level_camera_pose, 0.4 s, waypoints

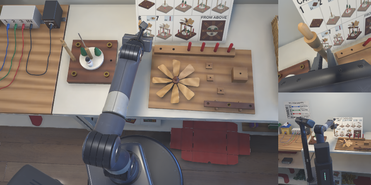R -55 963 597, 14 66 74, 98 0 -19, 16. Base. Camera 1156, -7 94 34, 100 7 0
R486741399514566574598500481016 B500500500

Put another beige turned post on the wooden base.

R453747394500566575600500500008
